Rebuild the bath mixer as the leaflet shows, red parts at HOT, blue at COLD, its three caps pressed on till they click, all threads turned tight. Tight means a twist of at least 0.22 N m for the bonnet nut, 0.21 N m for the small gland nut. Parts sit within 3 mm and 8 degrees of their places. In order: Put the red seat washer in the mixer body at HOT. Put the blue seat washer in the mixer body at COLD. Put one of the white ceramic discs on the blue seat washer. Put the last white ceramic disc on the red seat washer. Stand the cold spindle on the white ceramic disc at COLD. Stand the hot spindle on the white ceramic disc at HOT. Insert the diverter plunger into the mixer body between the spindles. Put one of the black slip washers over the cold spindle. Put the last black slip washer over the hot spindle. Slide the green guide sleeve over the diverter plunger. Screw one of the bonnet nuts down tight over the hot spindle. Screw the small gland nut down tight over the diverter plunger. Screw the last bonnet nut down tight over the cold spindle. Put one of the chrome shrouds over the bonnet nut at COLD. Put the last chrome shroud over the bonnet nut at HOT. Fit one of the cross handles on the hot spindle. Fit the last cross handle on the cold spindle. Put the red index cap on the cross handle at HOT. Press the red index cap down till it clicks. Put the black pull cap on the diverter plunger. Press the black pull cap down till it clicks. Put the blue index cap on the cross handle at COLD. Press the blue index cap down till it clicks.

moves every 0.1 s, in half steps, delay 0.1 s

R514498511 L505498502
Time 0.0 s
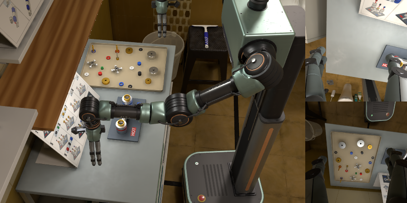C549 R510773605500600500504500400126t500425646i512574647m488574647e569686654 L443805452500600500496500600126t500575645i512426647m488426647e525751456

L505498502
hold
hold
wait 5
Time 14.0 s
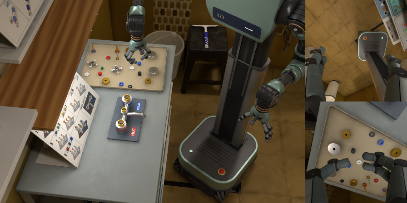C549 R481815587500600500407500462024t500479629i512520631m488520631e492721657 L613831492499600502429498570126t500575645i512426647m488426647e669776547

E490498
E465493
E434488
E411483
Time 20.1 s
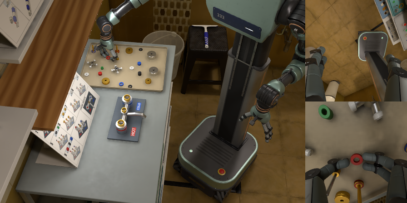C549 R437848628500600500428500569024t500479629i512520630m488520630e502749650 L613831492499600502428498570126t500575645i512426647m488426647e669776547

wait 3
R500494496
R498492494
hold
R500496500
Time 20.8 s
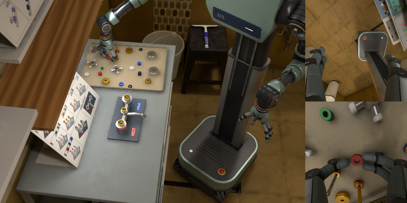C549 R437847628500600500428500569024t500479629i512520631m488520631e501749650 L613831492499600502428498570126t500575645i512426647m488426647e669776547

hold
hold
Rt500505500i500496500m500496500
Ri500495500m500495500
Rt500505501i500495500m500495500
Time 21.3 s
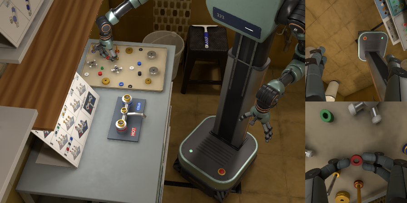C549 R436847628500600500428500569018t500482629i512517631m488517631e501749650 L613831492499600502429498570126t500575645i512426647m488426647e669776547

Ri500495500m500495500
Rt500499499i500499499m500499499
Rt500501498i500498498m500497498
Rt500503497i500496497m500496497
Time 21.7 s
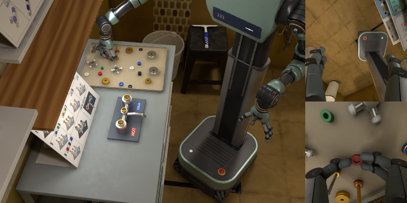C549 R436847628500600500428500569016t500482629i512515631m488516631e501749650 L613831492499600502429498570126t500575645i512426647m488426647e669776547

Rt500504498
Rt500505498i500496498m500495498
hold
hold
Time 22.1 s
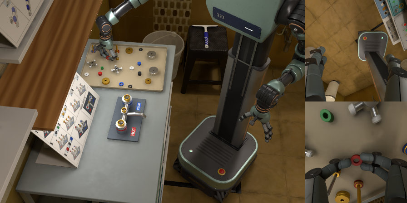C549 R436847628500600500428500569016t500482629i512515630m488516631e501749650 L613831492499600502429498570126t500575645i512426647m488426647e669776547

R502490500
R502480496
R505470482
R511466463
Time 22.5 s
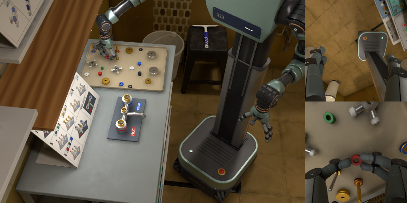C549 R436845627500600500428500569016t500482629i512515630m488516631e501747651 L613831492499600502429498570126t500575645i512426647m488426647e669776547

R517464434502498502500
R521468410502494500500
R522474400500492500500
R522476394498492500500
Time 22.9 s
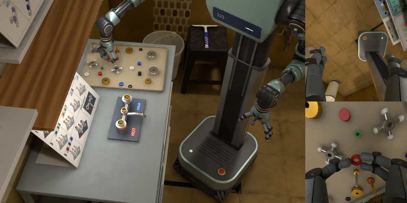C549 R440838612500600501426499567016t500482629i512515630m488516631e500746652 L613831492499600502428498570126t500575645i512426647m488426647e670775547

R524478394500490500500
R524478396500490500500
R522480400500490500500
R524480396498490500500
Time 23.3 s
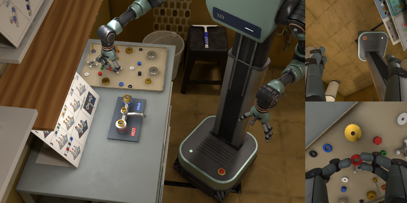C549 R445833586500600500421499561016t500482629i512515630m488516631e503760638 L613831492499600502429498570126t500575645i512426647m488426647e669776547

R524480398500490500500
R522482398500490500500
R522482394500490500500
R524484396500490500500
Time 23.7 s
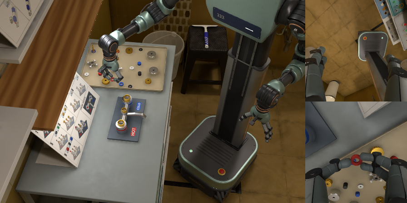C549 R449829563500600500416500555016t500482629i512515630m488516631e506770619 L613831491499600502429498570126t500575645i512426647m488426647e669776547

R524484398500490500500
R524486400500490500500
R524484398500490500500
R522486398500490502500
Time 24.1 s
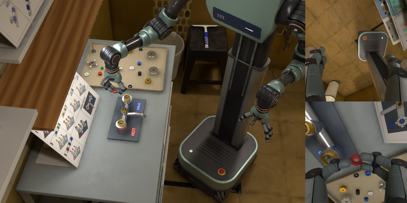C549 R454827541500600500412500548016t500482629i512515630m488516631e510774597 L613831491499600502428498570126t500575645i512426647m488426647e669775547

R522488398500490502500
R524490398500490500500
R522492398498492500500
R522494400498490500500
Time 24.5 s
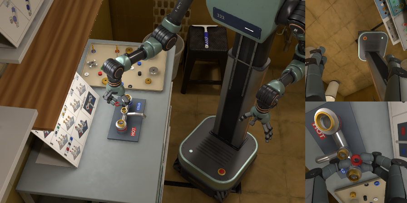C549 R459825518500600500409500542016t500482629i512515630m488516631e513770576 L613831491499600502428498570126t500575645i512426647m488426647e670775547

R519500414500490500500
R516504428500492500500
R512510451498492500500
R506514475498494502500
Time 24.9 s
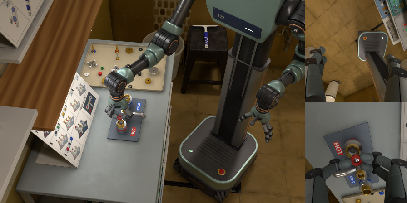C549 R462826502500600501406500535016t500482629i512515630m488516631e514763562 L614831491499600502429498570126t500575645i512426647m488426647e670775547

R503510490
hold
hold
hold
hold
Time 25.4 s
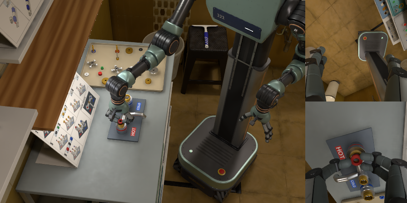C549 R462828500499600500406499534016t500482629i512515630m488516631e514762561 L614831491499600502429498570126t500575645i512426647m488426647e670775547

hold
R500498506
hold
hold
hold
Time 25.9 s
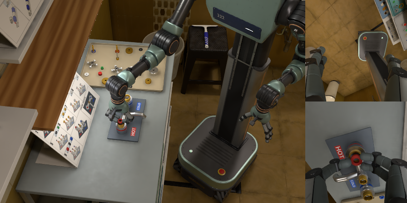C549 R462828501499600500406499534016t500482629i512515630m488516631e514763561 L613831491499600502428498570126t500575645i512426647m488426647e670775547

R504502502
R504504504
R504508504t500506497i500497499
R502508502
R502506502
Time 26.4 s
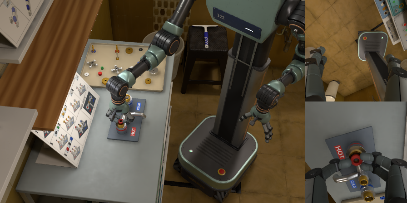C549 R463829501499600500406499534016t500482629i512515631m488516631e514763562 L614831491499600502429498570126t500575645i512426647m488426647e670775547

R500504502
hold
Rt500502500i500496499m500497499
Ri500496499
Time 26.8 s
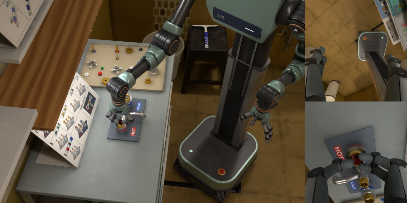C549 R462830501499600500406499534007t500488627i512513630m488511629e514763562 L613831491499600502429498570126t500575645i512426647m488426647e670775547

Rt500497503i500501501m500501502
Rt500502503i500497502m500497502
Rt500503502
Rt500493501i500507500m500509500
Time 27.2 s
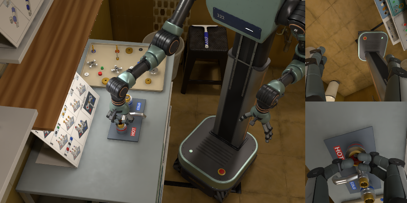C549 R462830501499600500406499534005t500488629i512510631m488510630e514763562 L614831491499600502429498570126t500575645i512426647m488426647e670775547

Rt500487501i500513500m500514500
Rt500488500i500514500
Rt500492500i500506500m500505500
Rt500495501i500501500
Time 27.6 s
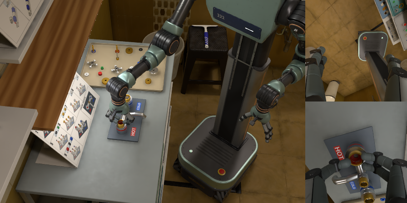C549 R462830501499600500406499534023t500480629i512519631m488520631e514763562 L614831491499600502429498570126t500575645i512426647m488426647e670775547

Rt500498501i500498500m500499500
Rt500502500m500499500
Rt500503500m500499500
Rt500503500
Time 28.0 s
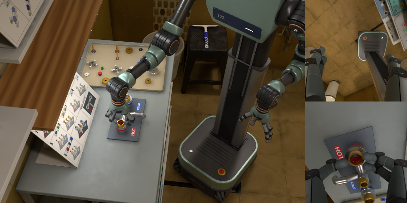C549 R462830501499600500406499534027t500476630i512520631m488521630e514763562 L613831491499600502428498570126t500575645i512426647m488426647e670775547

hold
hold
R502482502
R500468506
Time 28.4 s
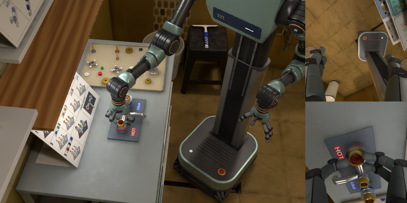C549 R463830501499600500406499534025t500478630i512520631m488520630e514763562 L614831491499600502428498570126t500575645i512426647m488426647e670775547

R498466530500496500500
R497474562500492498500
R495488591500488498500
R492498607500486500500
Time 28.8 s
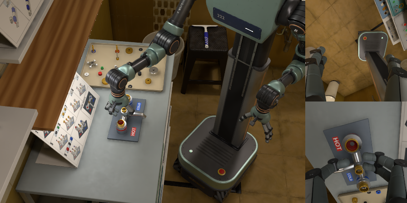C549 R462824510500600500405500531024t500479630i512520631m488520630e515767567 L614831491499600502429498570126t500575645i512426647m488426647e670775547

R493506613500484500500
R495510611500484500500
R495512609502484498500
R495514611502484498500
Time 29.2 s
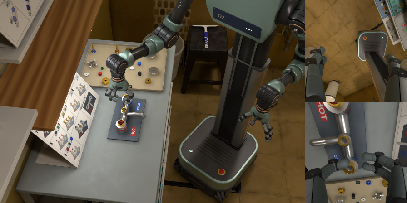C549 R460826534500600500402500519024t500479630i512520631m488520630e515775588 L613831491499600502428498570126t500575645i512426647m488426647e670775547

R493516609500484500500
R495518609500484500500
R495522611500484500500
R494526603500486500500
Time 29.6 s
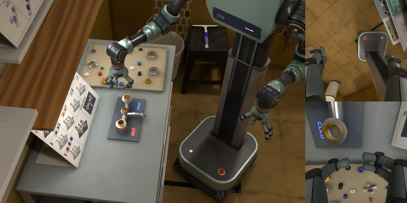C549 R459830557500600500400500507024t500479630i512520631m488520630e513775613 L613831491499600502428498570126t500575645i512426647m488426647e670775547

R495528589500486500500
R496530573500484500500
R500528546500488500500
R502524524500490500500
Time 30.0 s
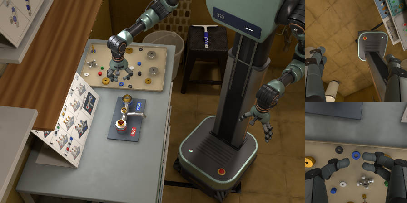C549 R457837576500600500400500495024t500479630i512520631m488520630e511768634 L613831492499600502428498570126t500575645i512426647m488426647e669776547

R501514508
R502504502
hold
hold
hold
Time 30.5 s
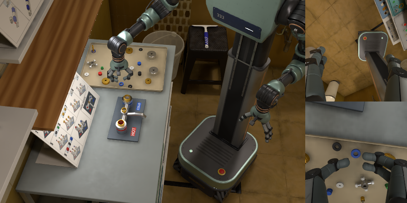C549 R457839577500600500400500492024t500479630i512520631m488520630e511768634 L613831491499600502429498570126t500575645i512426647m488426647e669776547

hold
hold
R502498498
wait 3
R504506502
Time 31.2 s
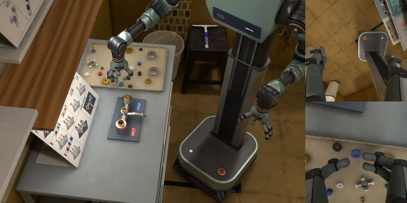C549 R457839577500600500400500492024t500479630i512520631m488520630e511768634 L613831491499600502428498570126t500575645i512426647m488426647e669776547

R504514502
R504522502
R502524500
R504524500
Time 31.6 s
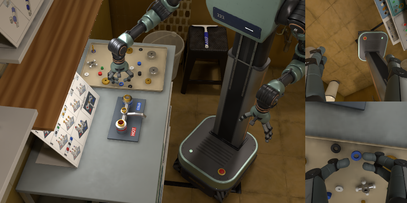C549 R458843577500600500400500492024t500479630i512520631m488520630e513769633 L613831491499600502428498570126t500575645i512426647m488426647e669776547

R502518500
R502510502
R502504502
hold
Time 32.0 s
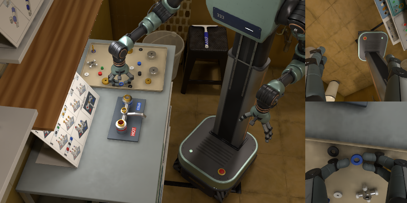C549 R458847577500600500400500492024t500479630i512520631m488520630e514771631 L613831491499600502428498570126t500575645i512426647m488426647e669776547

R502500500
hold
hold
R500496498t500504500i500496500m500496500
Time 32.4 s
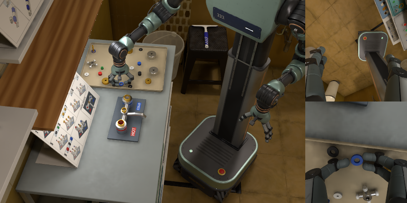C549 R458847577500600500400500492024t500479630i512520631m488520630e514771631 L613831491499600502429498570126t500575645i512426647m488426647e669776547

Ri500495500m500495500
Rt500504500i500495500m500495500
Rt500504499i500495500m500495500
Rt500498499i500495500m500501500
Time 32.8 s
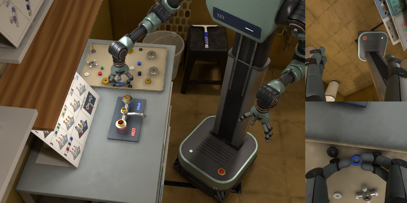C549 R458847577500600500400500492016t500482630i512515631m488516631e514771630 L613831491499600502429498570126t500575645i512426647m488426647e669775547

Rt500499499i500499499m500499499
Rt500502498i500499498m500498498
Rt500505498i500498498m500495498
R502496500t500506498i500497499
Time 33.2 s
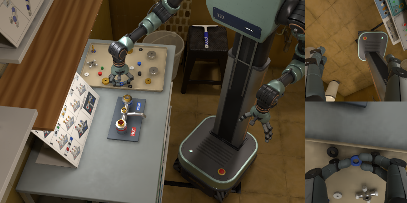C549 R458847577500600500400500492015t500482629i512513630m488516630e514771630 L613831491499600502428498570126t500575645i512426647m488426647e669776547

R502490500
R502482498m500494498
R505470490t500504498i500498499m500495498
R508458477
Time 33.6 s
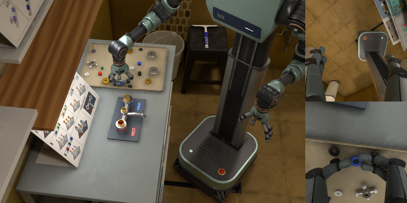C549 R458844576500600500400500493014t500483630i512512630m488516631e513770631 L613831491499600502429498570126t500575645i512426647m488426647e669776547

R514452455t500503498
R519452434502498500500
R522454424502496500500
R524456418500496500500
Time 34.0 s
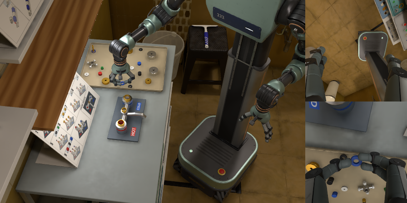C549 R461834563500600500400500491014t500483629i512512630m488516631e514774622 L613831492499600502428498570126t500575645i512426647m488426647e669776547

R526460418500496500500
R526464420500494500500
R522474428
R519484440500496500500
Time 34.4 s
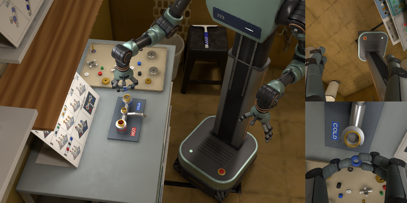C549 R466827548500600500401500488014t500483629i512512630m488516631e517777609 L613831491499600502429498570126t500575645i512426647m488426647e669776547

R513498459500496500500
R508508479
R506508494500498500500
hold
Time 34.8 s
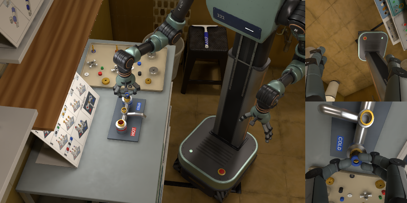C549 R468827540500600501401500486014t500483629i512512630m488516631e520779598 L613831491499600502429498570126t500575645i512426647m488426647e670775547

R500498502
hold
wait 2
R500498502
Ri500500501m500494497
